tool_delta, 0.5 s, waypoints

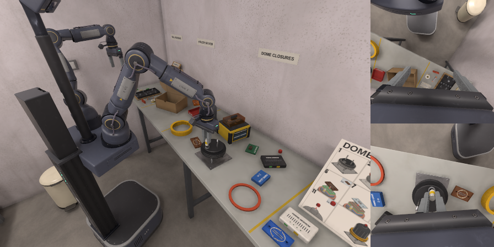R 70 558 706, 0 100 -1, -71 1 70, 15. L -489 314 1269, 0 100 0, -80 0 60, 110. Base. Camera 1548, -4 54 84, 100 7 0

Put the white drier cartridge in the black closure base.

R499498502499499500485 L500500500500500500500
